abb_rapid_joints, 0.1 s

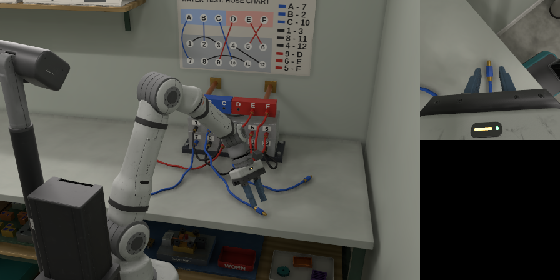R joints 25 18 116 -39 56 119, 414 -292 898, -26 -46 -85, -88 48 1, 36. Torso joints 377. Base. Camera -847 -581 1739, 85 30 -44, 33 -94 -1
MoveAbsJ [24.7,17.8,115.8,-39.3,56.2,119.1], vmax, fine, tool0;
g_MoveTo 35.6;
Set_torso [376.6];
Set_base [0.0,0.0,0.0];

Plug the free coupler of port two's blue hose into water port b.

MoveAbsJ [24.8,19.2,115.9,-40.2,55.7,121.3], vmax, fine, tool0;
